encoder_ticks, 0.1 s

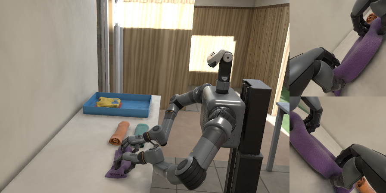R joints 42 53 -85 114 -23 -62 94, 542 -57 828, 47 -1 -88, 85 26 46, 32, tips 16 22 123, 26 71 125, 6 70 125, -15 71 121. L joints 37 63 -80 118 -25 -53 94, 537 112 828, 47 0 -88, -85 29 -45, 31, tips 16 -23 123, 26 -71 125, 6 -70 125, -15 -71 121. Torso joints 629. Base. Camera 312 1264 1605, 10 -95 -30, -99 -11 3
2531,2650,1086,3348,1791,1346,3117,32,16,22,123,26,71,125,6,70,125,-15,71,121,2463,2764,1137,3386,1759,1443,3120,31,16,-23,123,26,-71,125,6,-70,125,-15,-71,121,629,0,0,2048

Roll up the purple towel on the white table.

2527,2647,1084,3339,1780,1349,3123,26,17,25,124,25,67,125,6,68,125,-15,68,121,2459,2758,1137,3372,1747,1448,3128,26,17,-26,124,25,-68,125,6,-68,125,-15,-67,121,628,0,0,2048
